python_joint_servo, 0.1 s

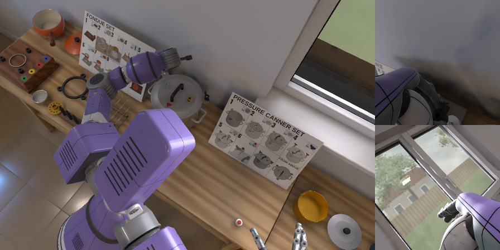R joints 30 34 57 139 -92 74 -111, 358 -301 512, 51 86 -7, 84 -47 27, 96, tips 15 -12 123, 21 106 124, 4 106 125, -13 107 122. L joints 67 61 -36 91 31 -107 88, 493 502 217, 0 1 -100, -15 -99 -1, 14, tips 15 -32 124, 23 -61 125, 7 -62 125, -10 -43 55. Torso joints 475. Base. Camera 73 -234 1335, 28 35 -90, 84 -55 5
right.servo_j([0.517, 0.601, 0.994, 2.431, -1.599, 1.288, -1.942])
right.gripper.move(0.096)
right.move_thumb(0.015, -0.012, 0.123)
right.move_index(0.021, 0.106, 0.124)
right.move_middle(0.004, 0.106, 0.125)
right.move_ring(-0.013, 0.107, 0.122)
left.servo_j([1.178, 1.066, -0.620, 1.584, 0.542, -1.871, 1.537])
left.gripper.move(0.014)
left.move_thumb(0.015, -0.032, 0.124)
left.move_index(0.023, -0.061, 0.125)
left.move_middle(0.007, -0.062, 0.125)
left.move_ring(-0.010, -0.043, 0.055)
torso.move(0.475)
base.move(0.000, 0.000, 0.000)

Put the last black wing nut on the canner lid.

left.servo_j([1.174, 1.065, -0.621, 1.583, 0.541, -1.867, 1.540])
left.gripper.move(0.000)
left.move_thumb(0.016, -0.047, 0.119)
left.move_index(0.022, -0.053, 0.122)
left.move_middle(0.006, -0.054, 0.122)
left.move_ring(-0.010, -0.043, 0.056)
